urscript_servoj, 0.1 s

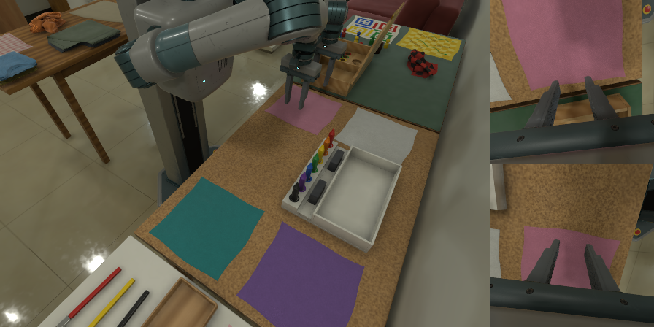R joints 117 -8 -109 112 -71 61 23, 378 143 91, 0 -1 -100, -100 5 0, 47. L joints 105 72 -103 140 -87 87 153, 394 343 87, 0 0 -100, -100 7 0, 46. Torso joints 573. Base. Camera 685 -657 711, -36 55 -76, 83 55 0
servoj([2.0397, -0.1450, -1.9045, 1.9497, -1.2365, 1.0641, 0.4073]) # right
rq_move(162) # right
servoj([1.8274, 1.2549, -1.7999, 2.4412, -1.5171, 1.5233, 2.6728]) # left
rq_move(163) # left
set_torso([0.573])
set_base([0.000, 0.000, 0.0000])

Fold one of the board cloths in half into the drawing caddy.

servoj([2.0083, -0.1801, -1.9315, 1.9288, -1.2762, 1.0377, 0.4291]) # right
servoj([1.7886, 1.2707, -1.8175, 2.4513, -1.5679, 1.4988, 2.6830]) # left
